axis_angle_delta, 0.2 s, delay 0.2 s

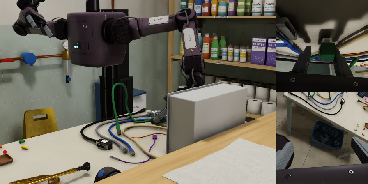R 299 -88 368, 8 76 -65, 88 25 40, 110. L 210 533 28, 46 -56 -69, 84 53 13, 40. Camera 1239 1286 428, -75 -62 -22, -64 77 0

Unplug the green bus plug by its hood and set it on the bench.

right position: 0.0 0.0 0.0; rotation: 0.70 -0.34 -0.63 0.1
left position: -0.4 0.5 0.8; rotation: 0.97 -0.24 -0.02 0.7; gripper: 4.7
